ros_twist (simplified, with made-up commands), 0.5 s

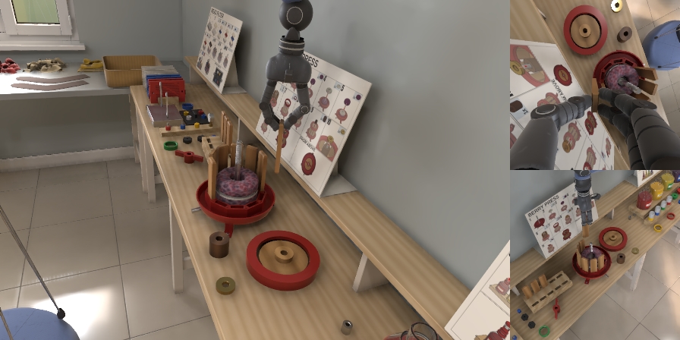R 853 -323 1089, 0 0 -100, -77 64 0, 7, tips 0 -15 176, 15 14 178, -15 14 177. Base. Camera 305 -1028 1452, 49 72 -50, 85 -52 8

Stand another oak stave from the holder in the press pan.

twist: {linear: {x: -0.054, y: 0.028, z: -0.135}, angular: {x: 0.00, y: 0.00, z: -0.16}}
gripper: {position: 0.000}
thumb: {thumb_x: 0.000, thumb_y: 0.000, thumb_z: 0.000}
index: {index_x: 0.000, index_y: 0.000, index_z: 0.000}
middle: {middle_x: 0.000, middle_y: 0.000, middle_z: 0.000}
cmd_vel: {linear: {x: 0.000, y: 0.000}, angular: {z: 0.000}}
